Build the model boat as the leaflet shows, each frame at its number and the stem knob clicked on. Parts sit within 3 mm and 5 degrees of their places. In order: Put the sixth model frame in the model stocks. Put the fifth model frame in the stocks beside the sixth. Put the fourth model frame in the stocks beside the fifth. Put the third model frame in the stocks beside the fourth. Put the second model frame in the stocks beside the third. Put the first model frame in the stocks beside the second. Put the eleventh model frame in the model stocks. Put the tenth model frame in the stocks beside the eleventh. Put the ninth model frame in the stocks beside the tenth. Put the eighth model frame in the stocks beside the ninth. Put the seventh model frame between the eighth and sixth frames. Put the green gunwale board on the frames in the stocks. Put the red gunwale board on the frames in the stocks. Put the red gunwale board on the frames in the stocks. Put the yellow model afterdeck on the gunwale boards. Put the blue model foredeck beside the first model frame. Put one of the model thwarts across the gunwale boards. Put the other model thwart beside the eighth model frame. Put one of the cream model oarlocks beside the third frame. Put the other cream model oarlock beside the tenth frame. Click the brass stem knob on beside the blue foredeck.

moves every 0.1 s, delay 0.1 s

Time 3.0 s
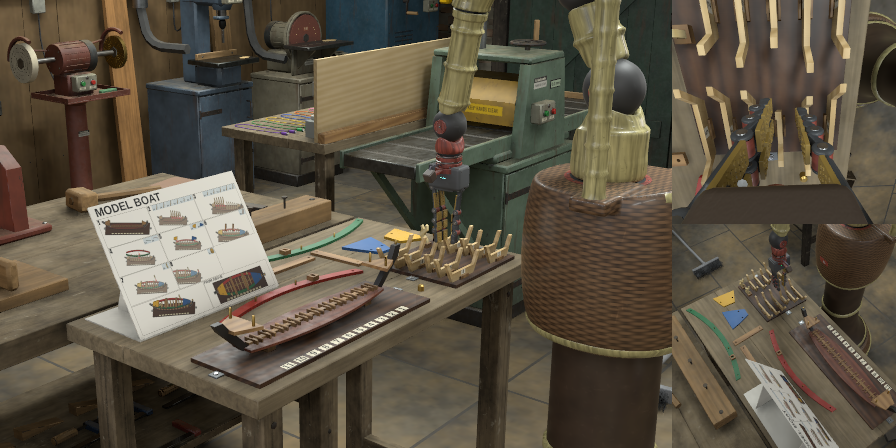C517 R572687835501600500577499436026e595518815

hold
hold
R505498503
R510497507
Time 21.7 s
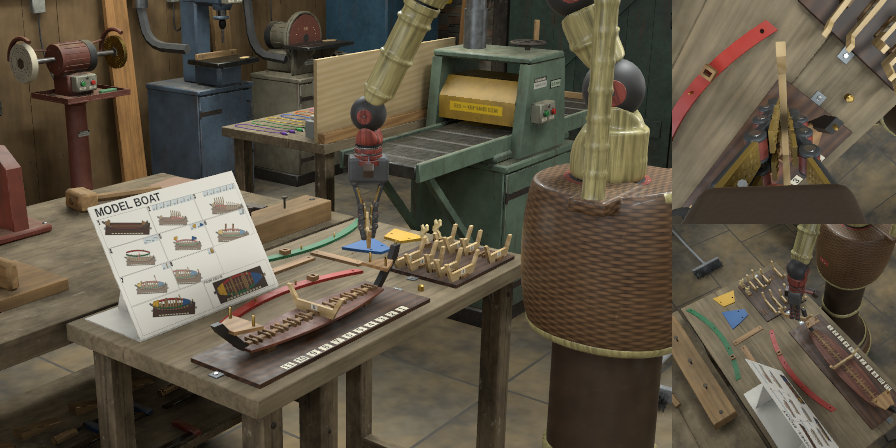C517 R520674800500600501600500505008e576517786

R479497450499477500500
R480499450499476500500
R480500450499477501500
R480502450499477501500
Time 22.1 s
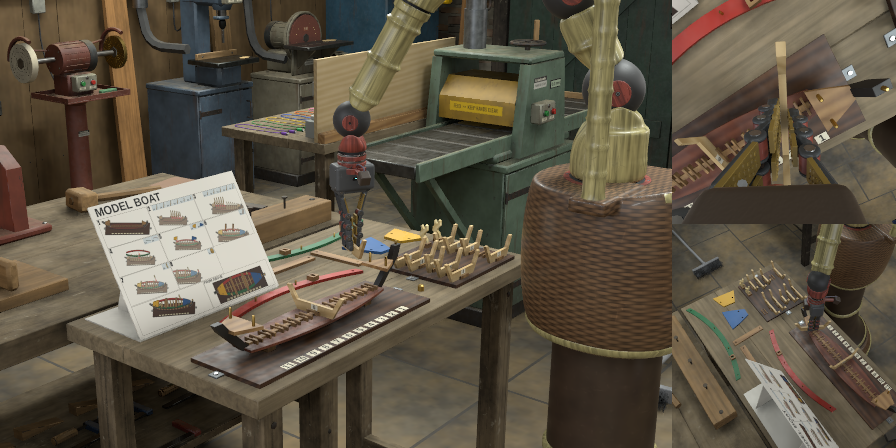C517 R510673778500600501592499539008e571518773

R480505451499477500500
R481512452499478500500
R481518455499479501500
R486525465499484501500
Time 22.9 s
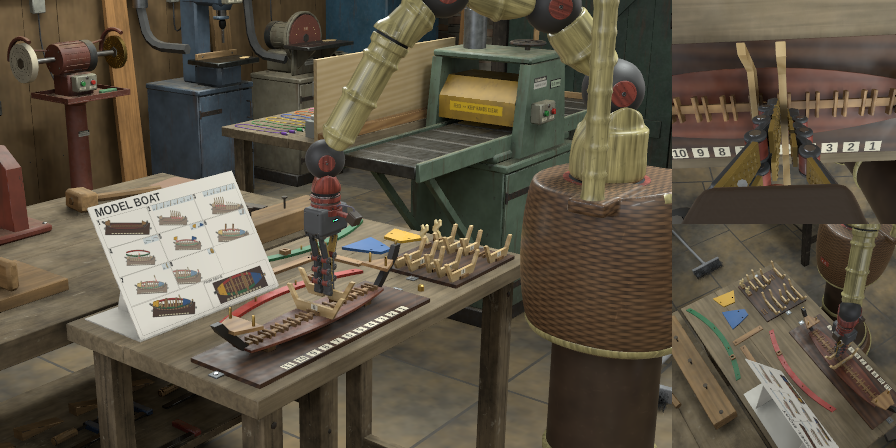C517 R497689748500600500563500577008e559533754

R502502501
hold
hold
R501499500
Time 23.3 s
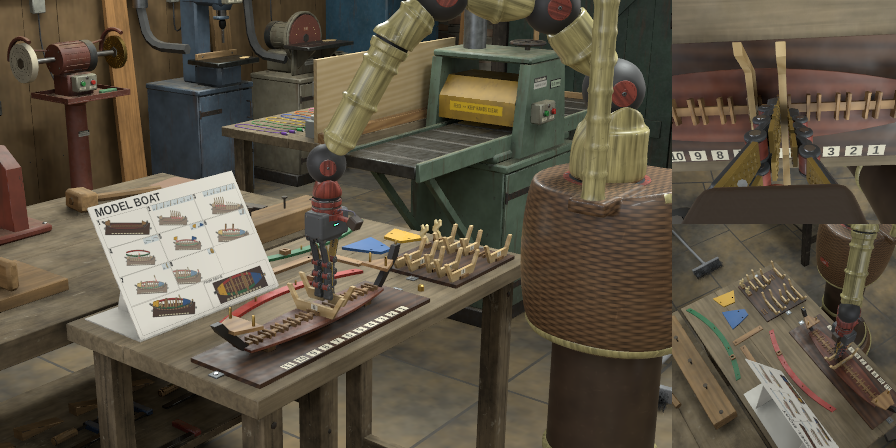C517 R497690748499600500564500577008e559535754

R501501500501500499500
R501503500
R501503500
R502503500
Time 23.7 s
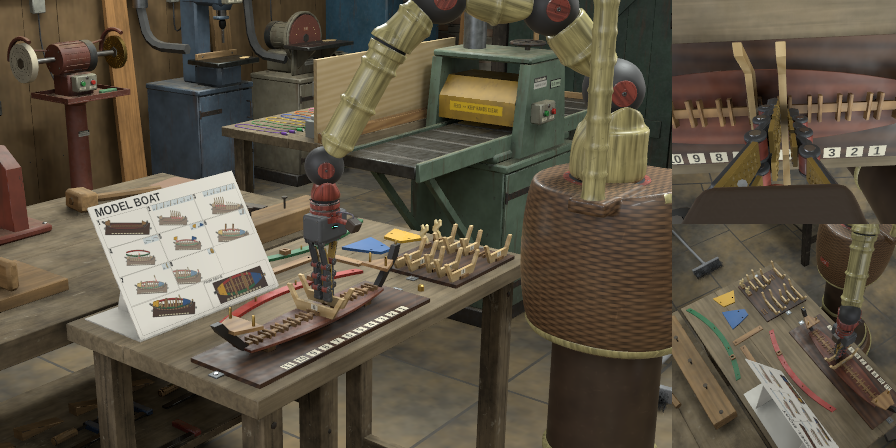C517 R497692748501600501564499577008e558536754

R502503501
R502504500
R502506500
R502506500
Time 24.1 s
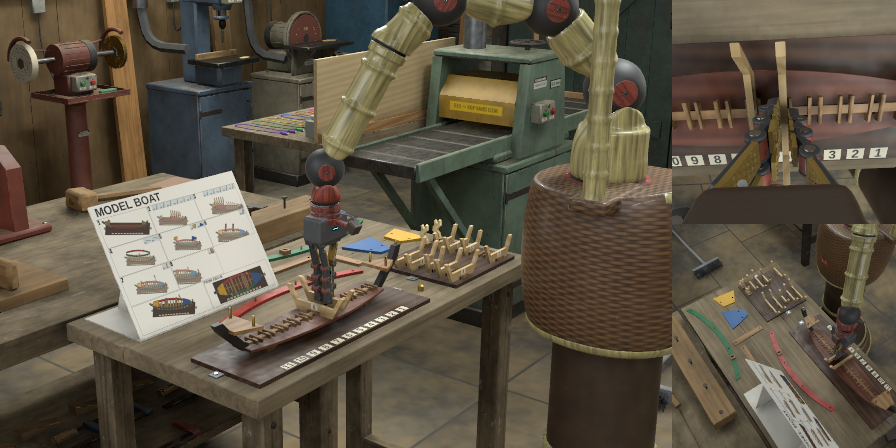C517 R497693748500600501564499577008e557537754

hold
R501498500
R501498500
hold
hold
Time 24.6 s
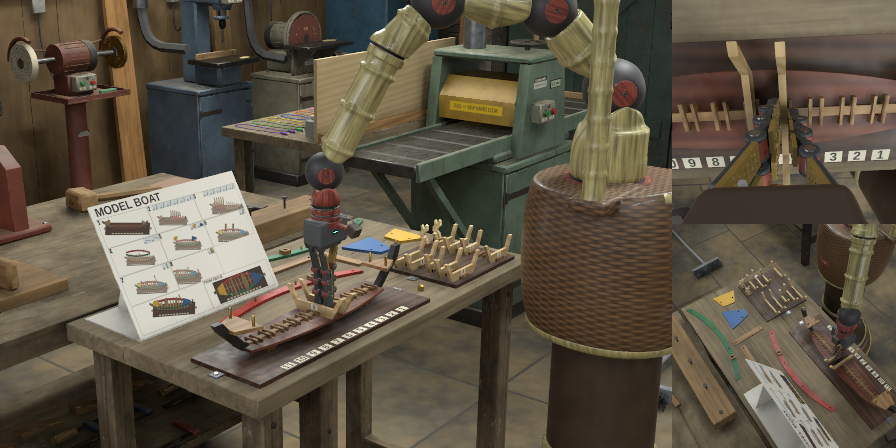C517 R497694748501600501564499577008e557539754

R501498500500500500515
hold
hold
hold
hold
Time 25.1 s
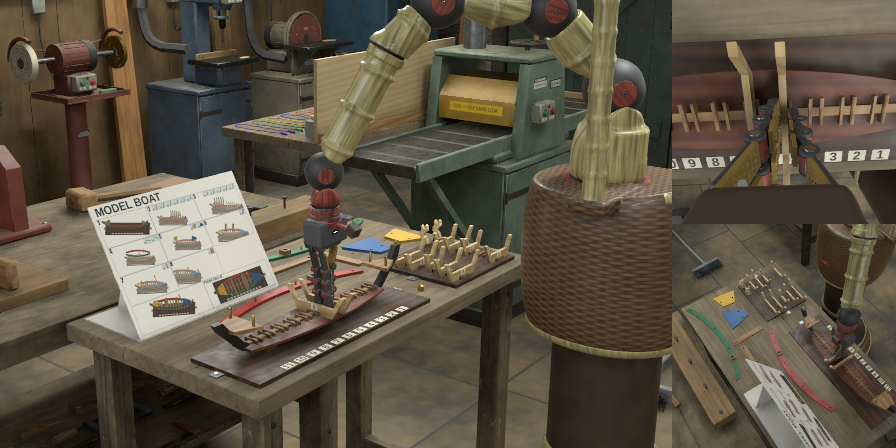C517 R497694748501600501564499577008e557539754

hold
hold
hold
R502495500
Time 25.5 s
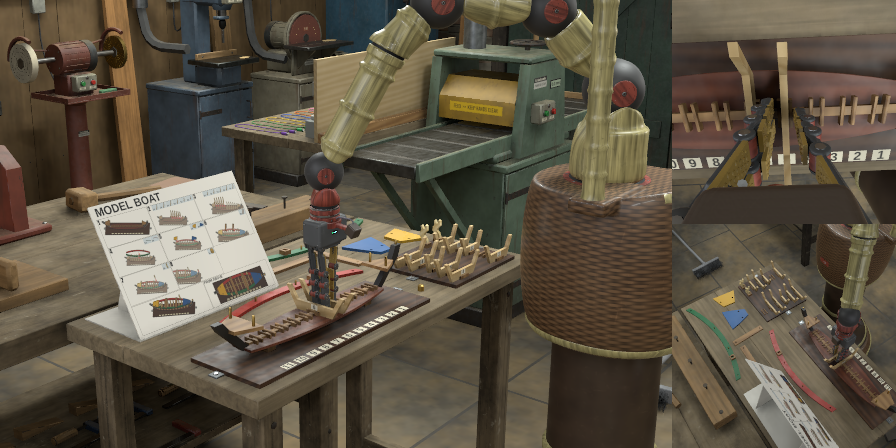C517 R497694748501600501564499577023e557539754

R502489500
R501483501500500500504
R502477503500501500500
R504476510500504500500
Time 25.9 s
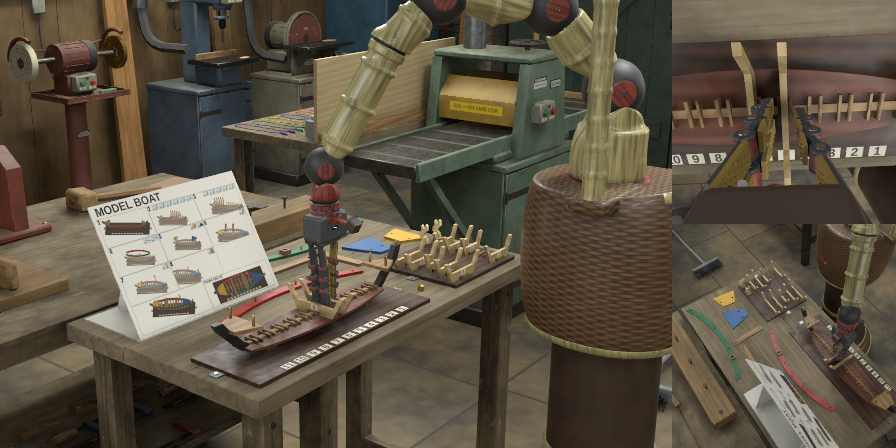C517 R497691748501600501564499577023e558536754

R505478524500510500500
R509483538500515500500
R512487547500519500500
R515491550500522500500
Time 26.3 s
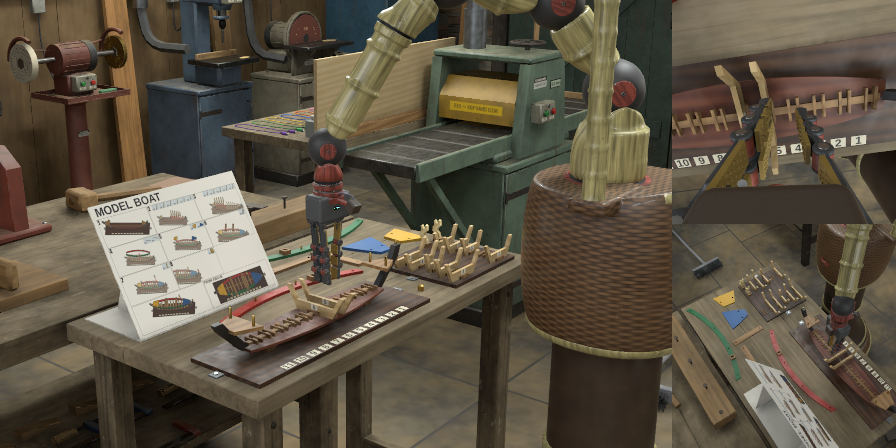C517 R499682758501600501574499568027e562529760

R518494551500523500500
R520495550501523500500
R522496549501523500500
R525497547501523500500
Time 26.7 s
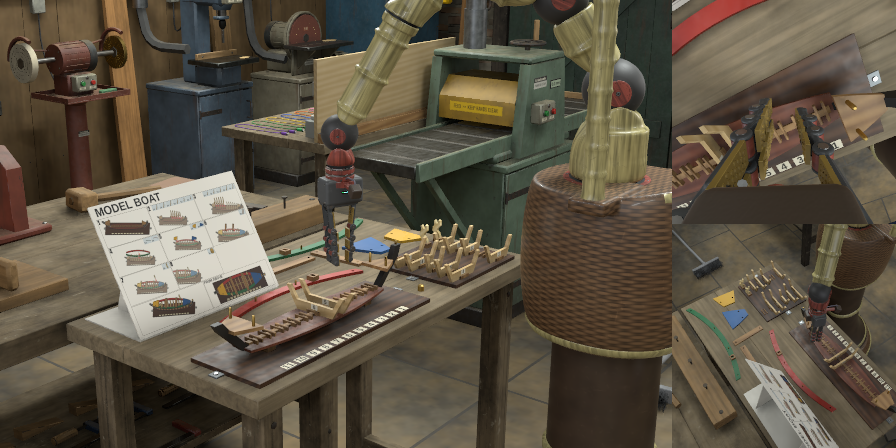C517 R506680780500600500592500540027e566525773

R528499546501523500500
R530499545501523500500
R533500544500524500500
R535500542500524500500
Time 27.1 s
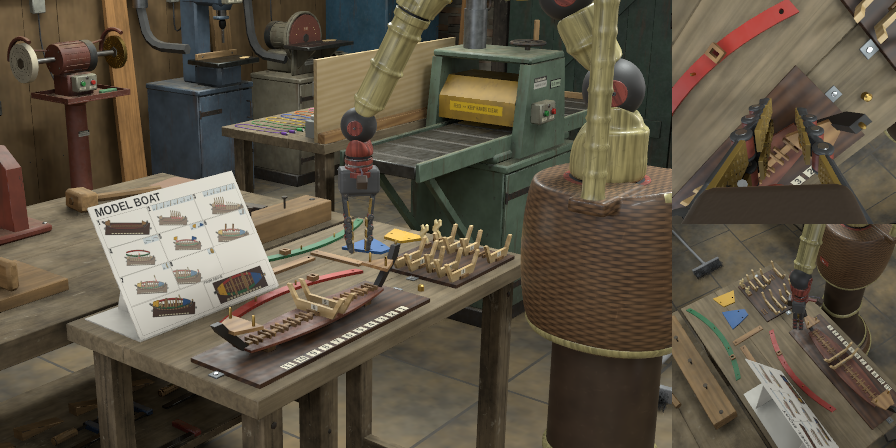C517 R517680800500600500600500506027e572522785

R538501540501523500500
R538502538501522500500
R540505535501522500500
R542508534501522500500
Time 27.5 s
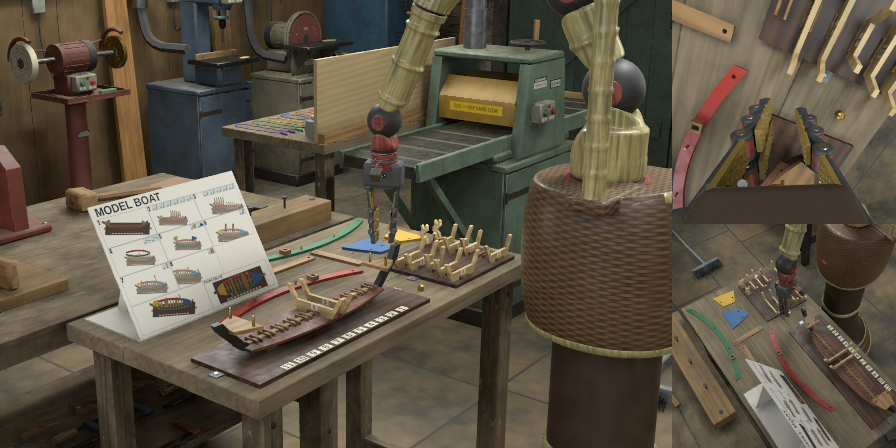C517 R533681817500600499596500471027e579520797

R543510532500522500500
R539514527500519500500
R531520520501514499500
R521521512501509499500
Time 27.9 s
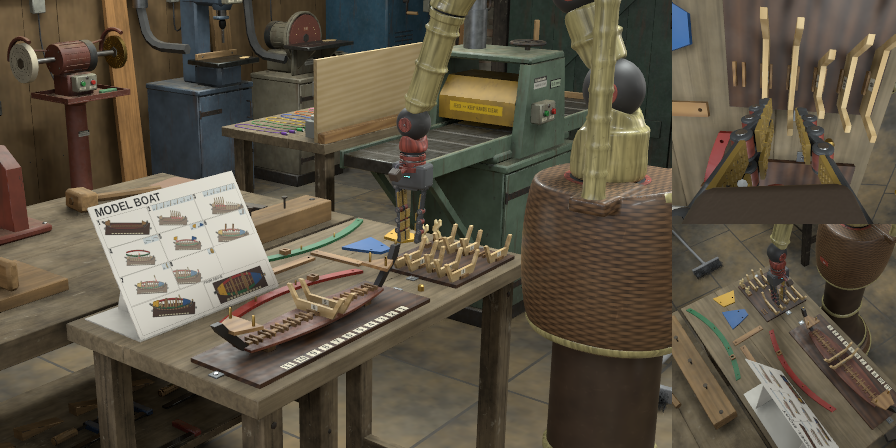C517 R550686831499600499582500443027e586521808

R510518504
R502512501501501500500
R501505499
hold
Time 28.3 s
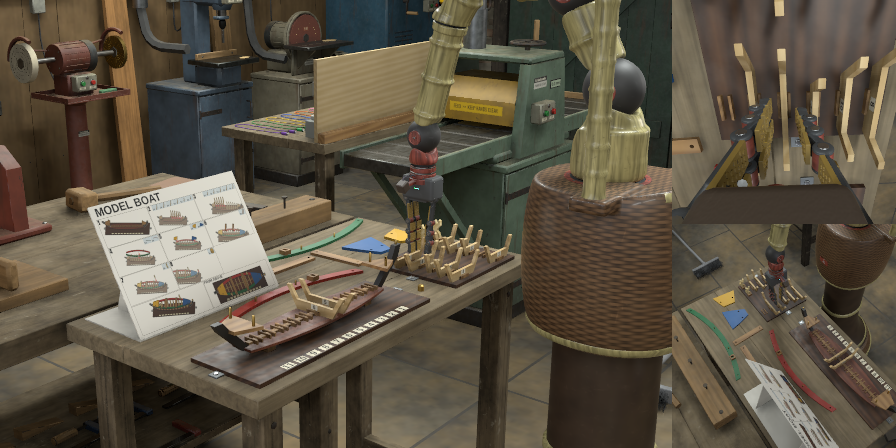C517 R555694834500600499577500436027e585527813

hold
hold
R502501501
R502505501
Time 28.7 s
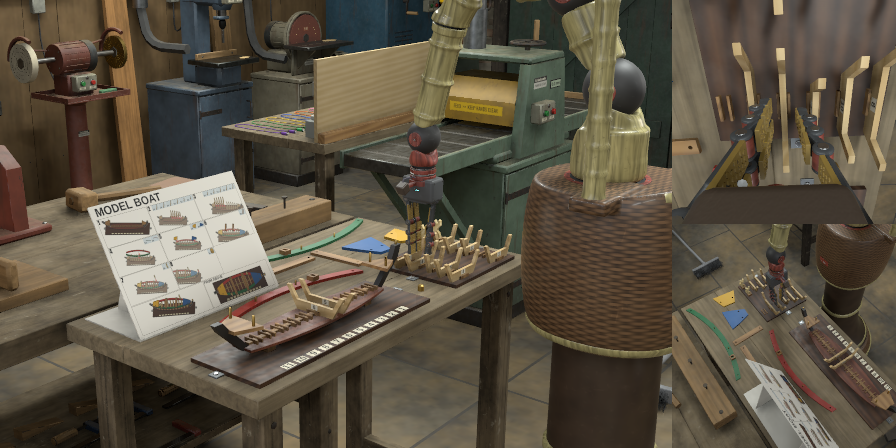C517 R556695834500600500577500436027e585527813

R502509500
R501512500
R501510500
R502506500500500500474
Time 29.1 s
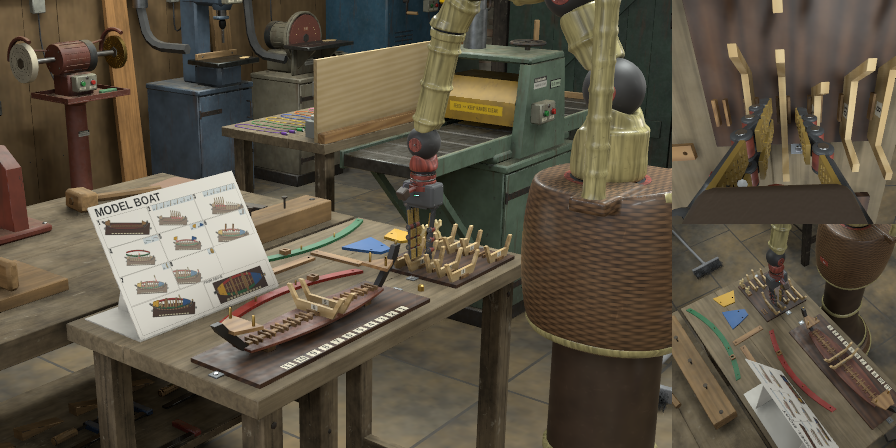C517 R556699834500600500577500436027e583531814

R502502500
hold
R501498500
hold
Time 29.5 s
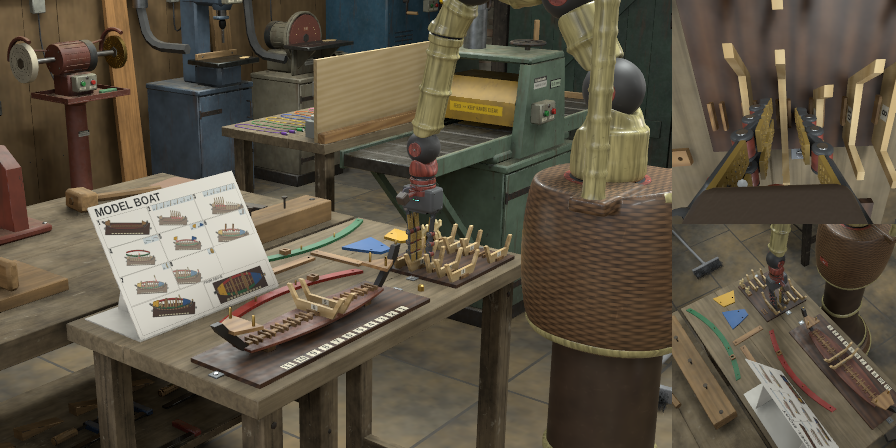C517 R556701834500600500577500436024e583532815

hold
hold
hold
hold
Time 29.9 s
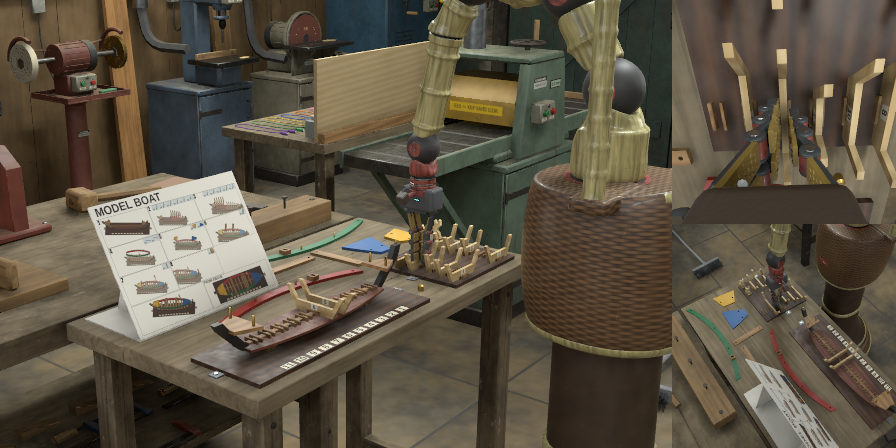C517 R556701834500600500577500436008e583532814

hold
R501497500
R501492500
R501484500
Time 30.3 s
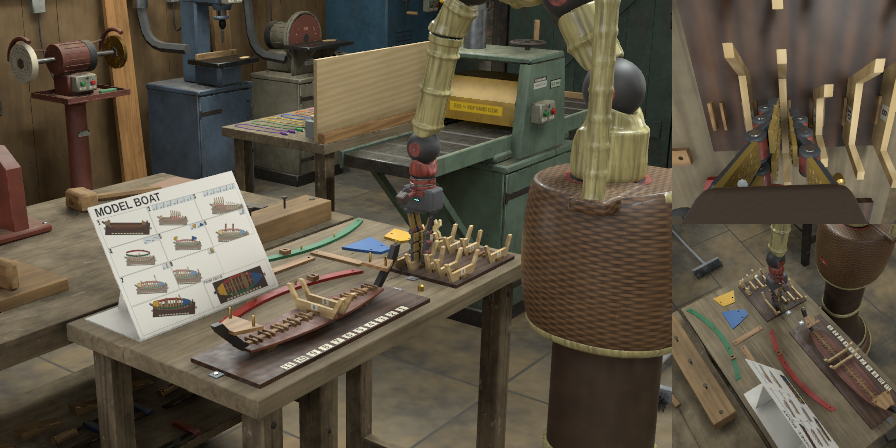C517 R556701834500600500577500436008e583532814

R501469499500499500500
R500457496500498500500
R494450489500494500500
R489451481499489500500
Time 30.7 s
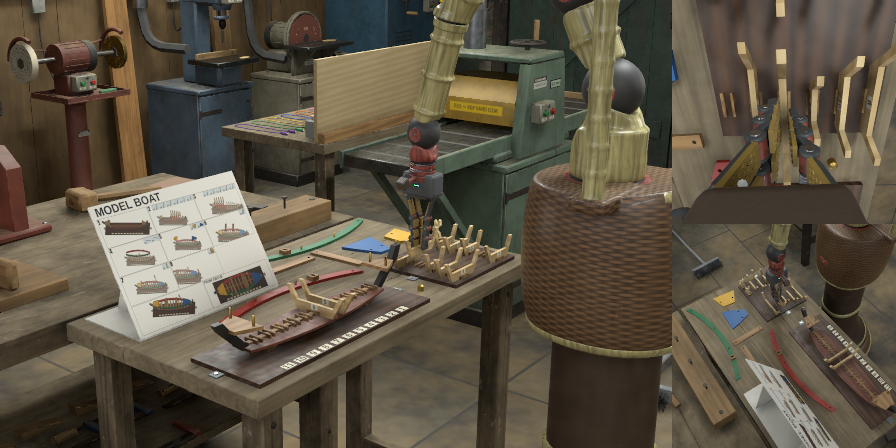C517 R555689834499600500578501437008e587522810

R482458471499483500500
R476467463499479499500
R472478458499476499500
R470487455499474500500
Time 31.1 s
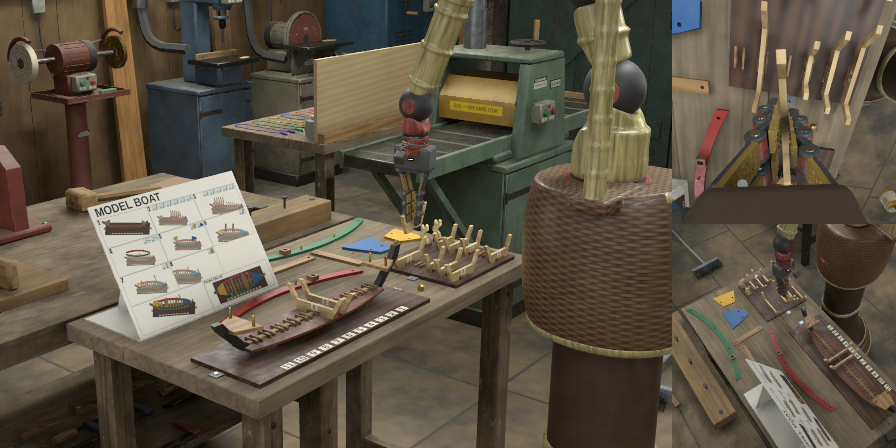C517 R548671822500600500590501456008e591510797

R470494453499473501500
R471498453499472501500
R471503452499472500500
R470506452499473500500
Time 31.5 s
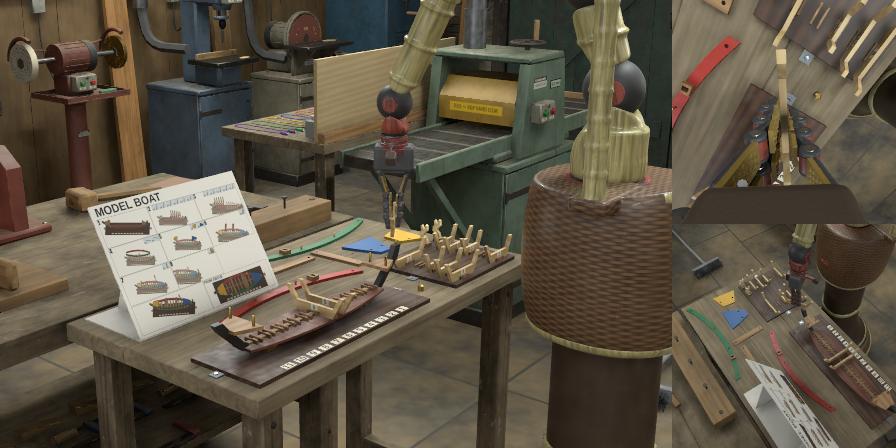C517 R535668802500600500600500494008e585509785

R470508453499473501500
R471509453499473501500
R471511453499473501500
R471513454499473501500
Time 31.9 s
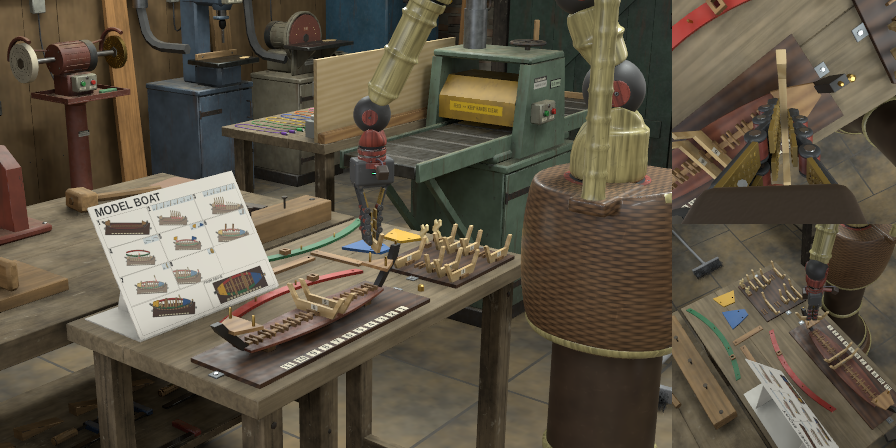C517 R521672782500600500594500533008e577514774

R471516455499474501500
R473520456499475501500
R478525463499479500500
R483528472499484501500
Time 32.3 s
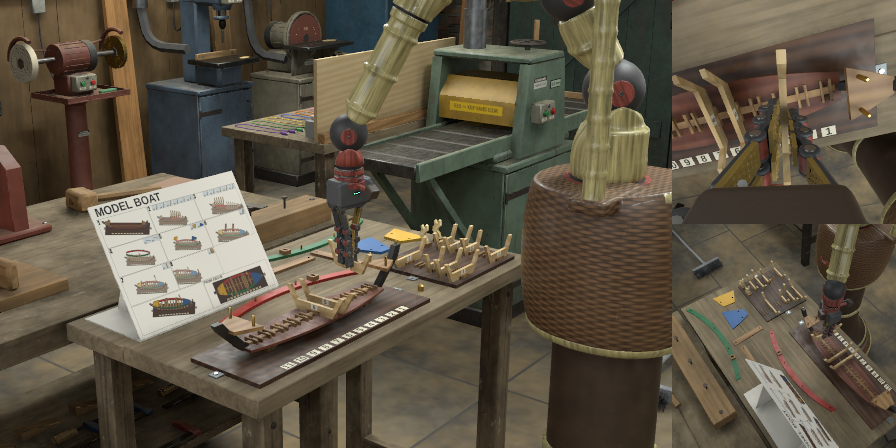C517 R508679763500600500575500566008e567523763

R491524485499490501500
R498517495
R501508499
hold
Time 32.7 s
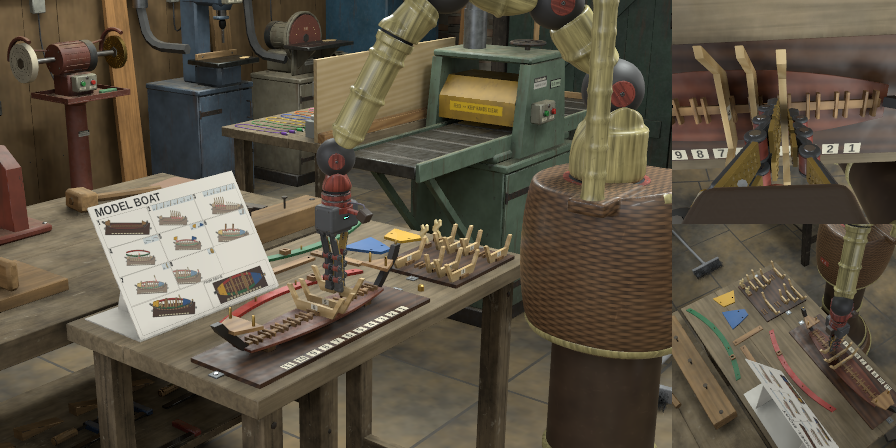C517 R503690755500600500564500577008e561532759

hold
hold
R501501500501500500500
R501503501
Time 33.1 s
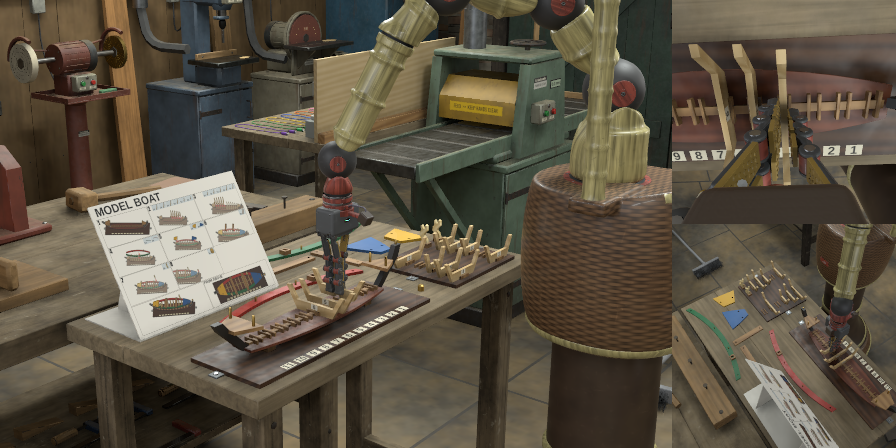C517 R503690755500600499564500577008e561533759

R501503501501500500500
R501503500
R502503500
R502503500
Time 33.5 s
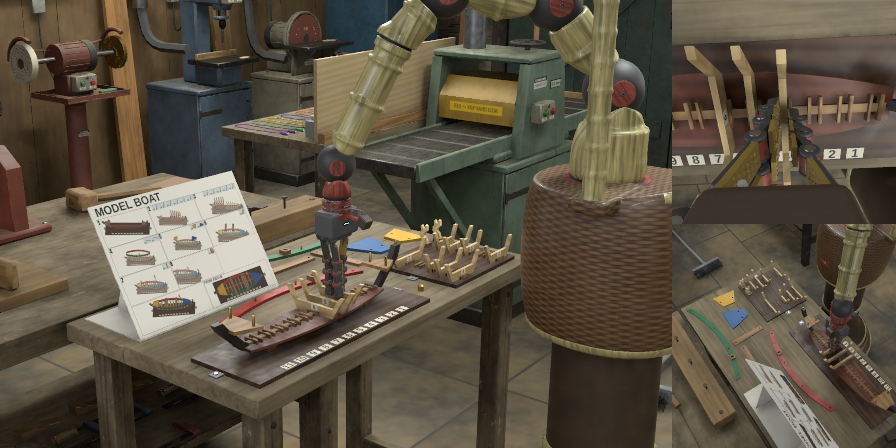C517 R503692756500600501564499577008e560535758

R501505500
R501505500
R501500500
hold
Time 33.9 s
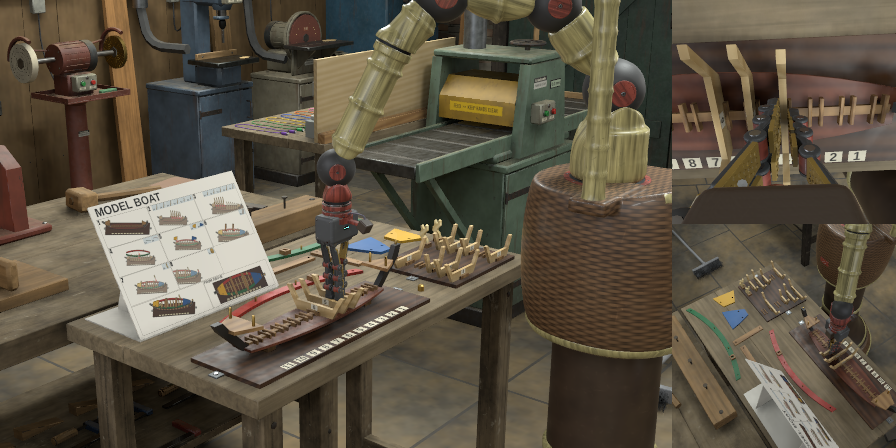C517 R503694756501600501564499577008e559536758

R501498500
hold
hold
R501498500500500500515
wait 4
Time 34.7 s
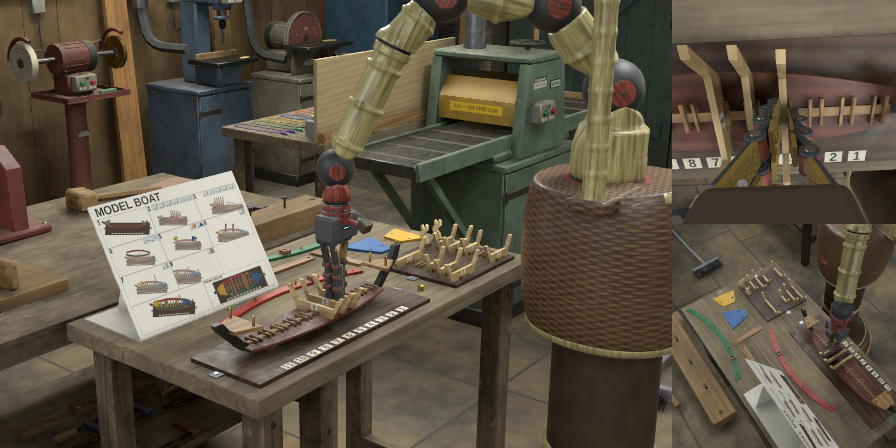C517 R503694756501600501564499577008e559536758

hold
hold
hold
R502495500
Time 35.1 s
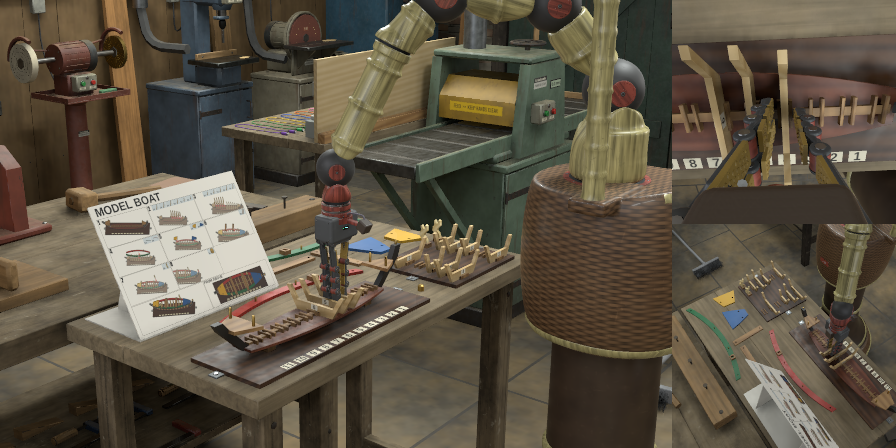C517 R503694756501600501564499577023e559536758

R502489500
R502478501500500501504
R503466502500501501500
R510460507500504500500
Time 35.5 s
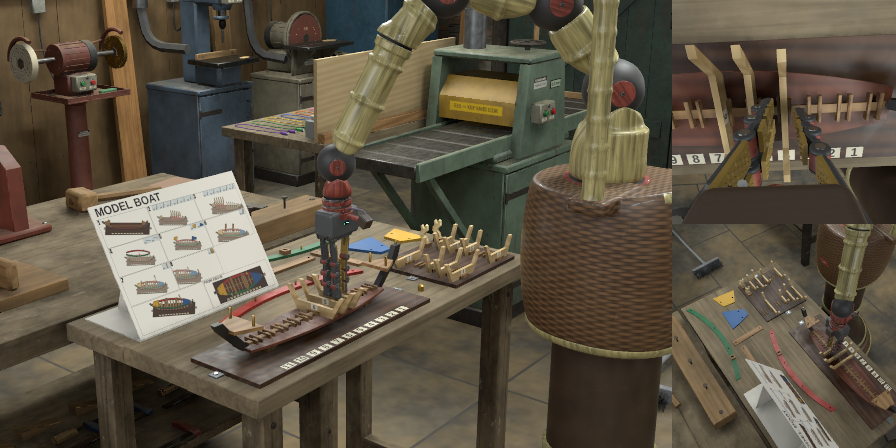C517 R503690756500600501564499577023e561533758

R517460515500507499500
R526466523500511500500
R533474530500514500500
R539482533500516499500
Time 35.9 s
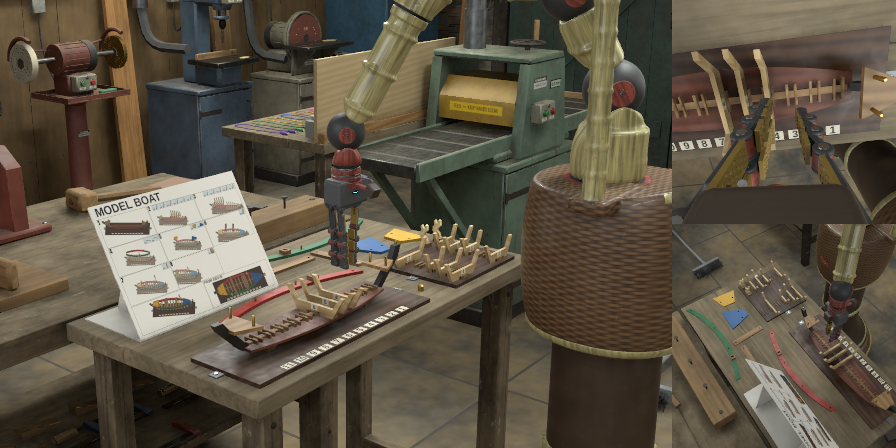C517 R510674761499600501571500570027e571519762

R540489535500517499500
R540494536500518500500
R541498536501518500500
R541500536501517499500
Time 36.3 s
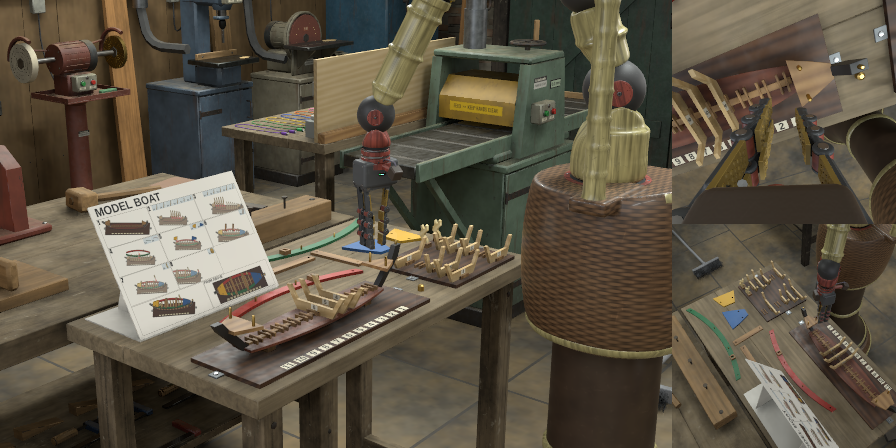C517 R526669776499600500586501550027e581510771

R541502535500517499500
R541504535500518499500
R541504536501518500500
R541505536501517500500
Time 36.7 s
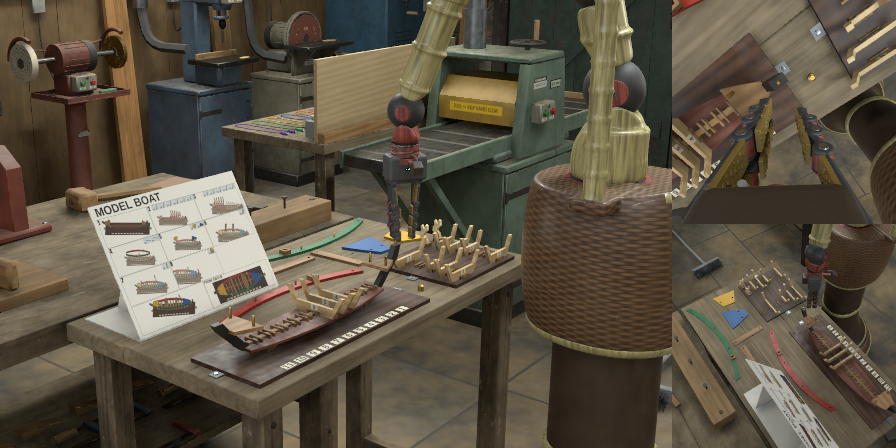C517 R543671791500600500597500526027e588507780

R540505536501517500500
R540506536500518499500
R540505536500517499500
R540505536501517499500
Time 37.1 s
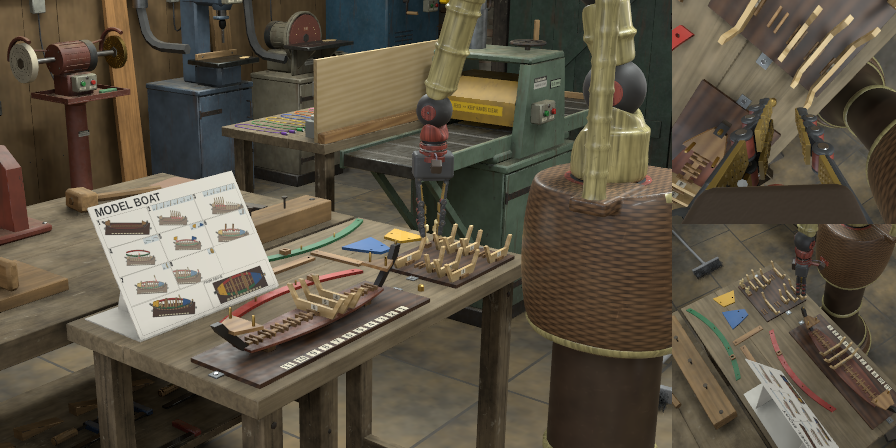C517 R560673807499600500600501500027e595507790

R541506535501517500500
R541508535501518500500
R541508536501518499500
R540509536501517499500
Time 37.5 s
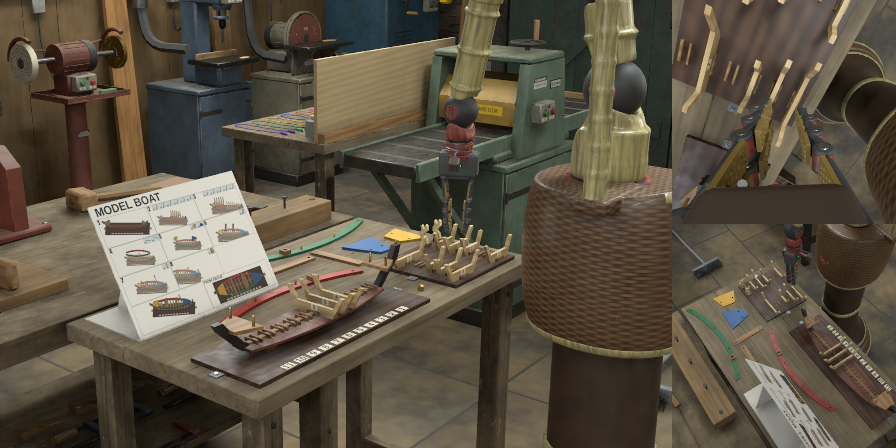C517 R577677822499600500597501474027e603508802

R539511535500517499500
R539514535500517499500
R538517535501516500500
R534521530501514500500
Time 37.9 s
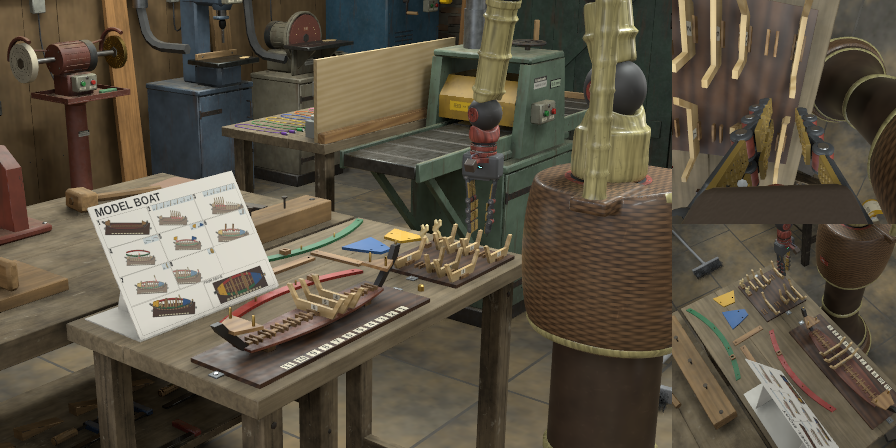C517 R594682837500600499587500451027e612512815

R527524523501511499500
R517523515501507499500
R507519507
R501512501
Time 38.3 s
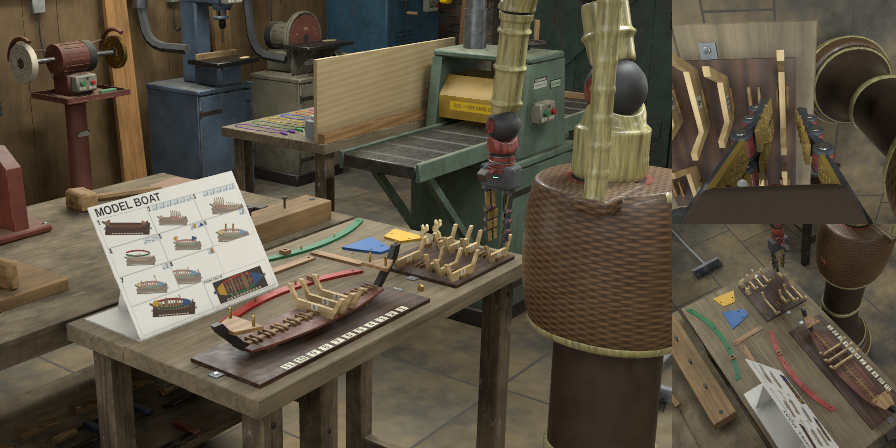C517 R606692847499600499577500437027e617521827

R500504499501500500500
hold
Re491500512
Re490499512
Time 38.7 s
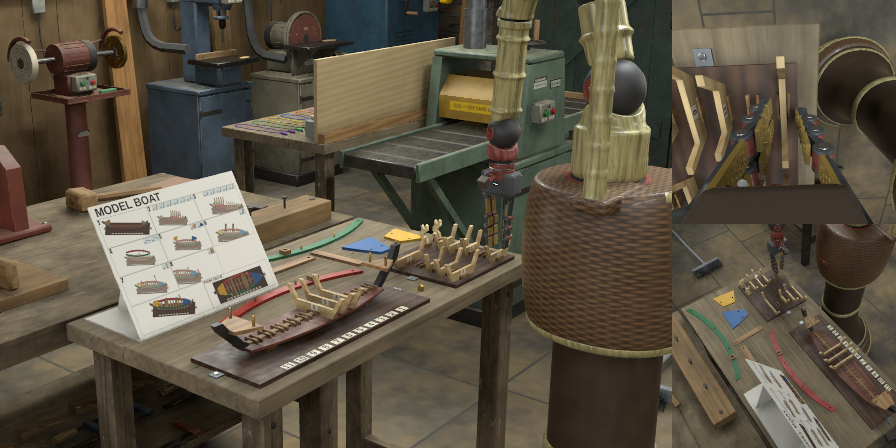C517 R606695848500600500577500436027e617523829

hold
hold
hold
hold
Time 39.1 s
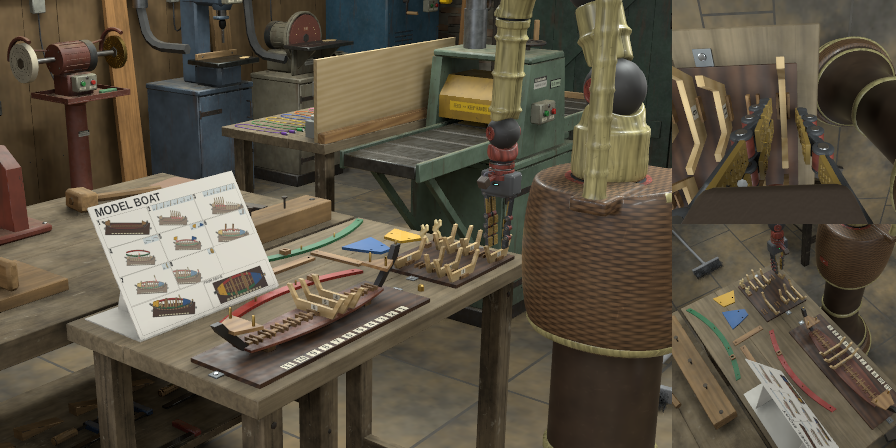C517 R606695848500600500577500436027e615523832

hold
R500499498
hold
hold
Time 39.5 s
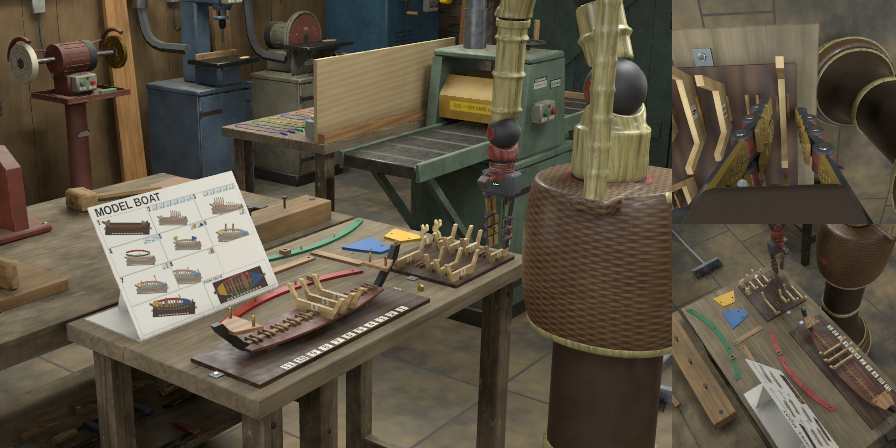C517 R606695848500600500577500436027e615523831

hold
R501501500
R501504501
R501509501
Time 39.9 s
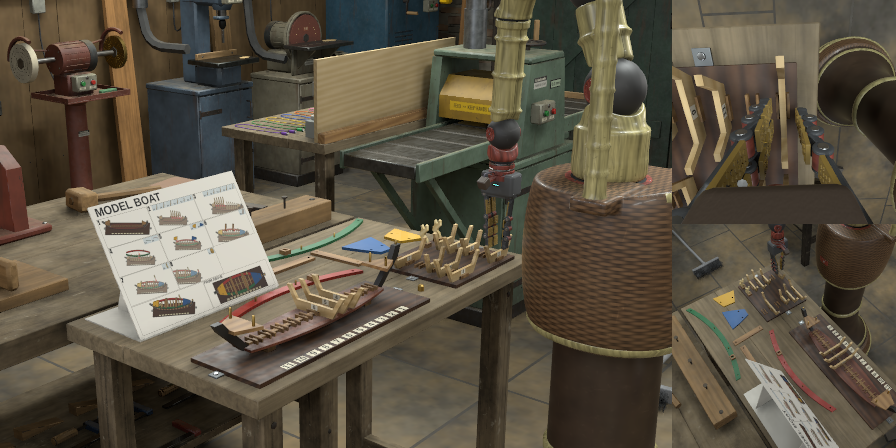C517 R606696848500600500577500436027e615523832

R501511499
R501510498
R500506499
R500502499
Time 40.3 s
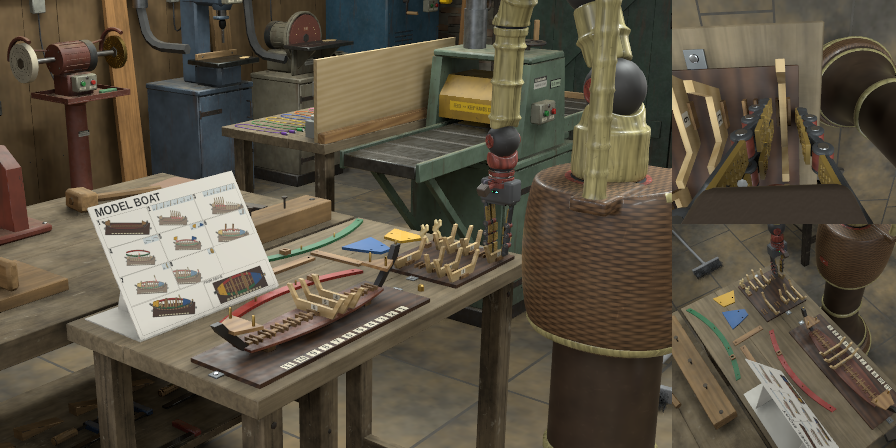C517 R606700848500600500577500436027e614528834

hold
hold
R501499499500500500473
hold
hold
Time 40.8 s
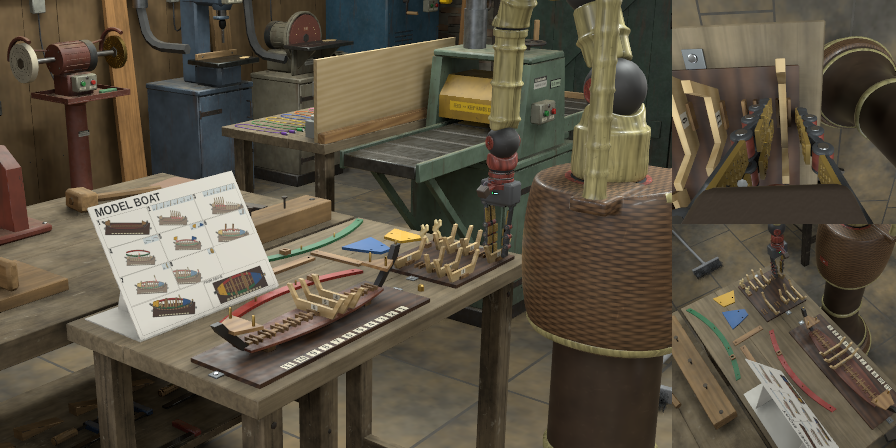C517 R606701848500600500577500436027e614529834

R500498499
hold
hold
hold
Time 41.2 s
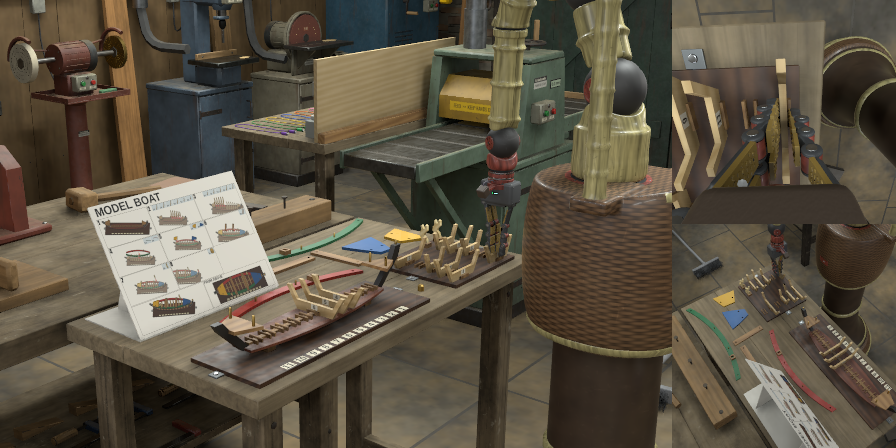C517 R606701848500600500577500436008e614529835

hold
R501498499
R501492499
R500484498
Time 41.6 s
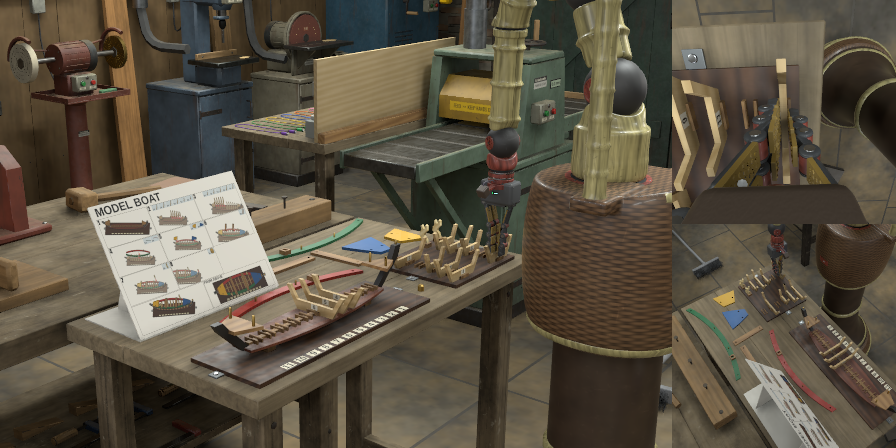C517 R606701848500600500577500436008e614528835

R498474496501499500500
R493468492500497500500
R483465484500492500500
R472467475500487500500
